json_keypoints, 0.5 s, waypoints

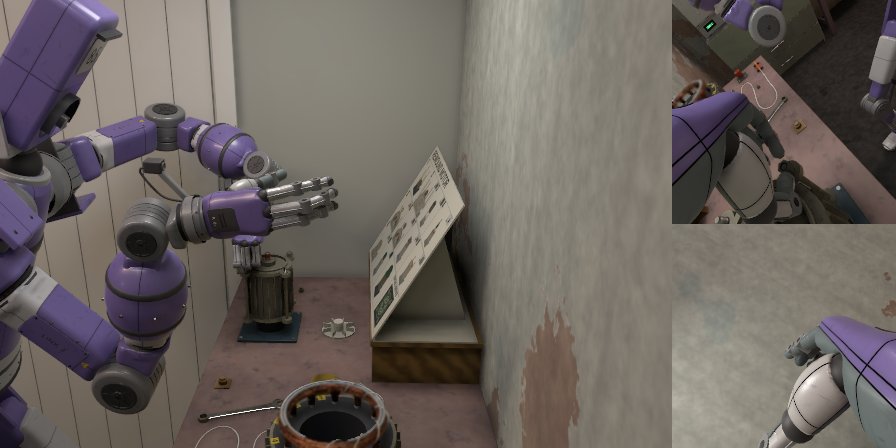R 545 -237 489, 83 53 17, 52 -85 10, 96, tips 15 -12 123, 21 106 124, 4 106 125, -13 107 122. L 433 187 165, 0 1 -100, 24 97 1, 8, tips 17 -30 107, 18 -64 108, 6 -43 74, -10 -40 66. Base. Camera 525 -1099 747, 7 93 -35, 100 -8 0
{"right": {"points": [445.2, -300.3, 468.2, 514.9, -187.7, 483.6, 575.1, -286.2, 494.8], "thumb": [15.0, -12.1, 123.1], "index": [21.1, 105.7, 124.2], "middle": [4.0, 106.3, 125.3], "ring": [-12.5, 106.7, 121.6]}, "left": {"points": [433.5, 186.3, 284.8, 436.3, 201.1, 164.9, 429.4, 173.5, 164.8], "thumb": [17.2, -30.2, 106.7], "index": [18.2, -64.1, 108.1], "middle": [6.1, -43.1, 74.3], "ring": [-9.9, -40.5, 65.6]}, "base": [0.0, 0.0, 0.000]}

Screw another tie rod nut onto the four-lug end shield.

{"right": {"points": [445.0, -300.6, 467.9, 514.7, -188.1, 483.4, 574.8, -286.7, 494.9], "thumb": [14.9, -12.0, 123.1]}, "left": {"points": [433.2, 189.3, 285.6, 423.7, 201.2, 165.7, 440.8, 178.6, 165.5], "thumb": [17.2, -29.6, 106.8], "index": [18.3, -64.2, 108.0], "middle": [6.0, -43.1, 74.6], "ring": [-9.9, -40.4, 65.5]}}
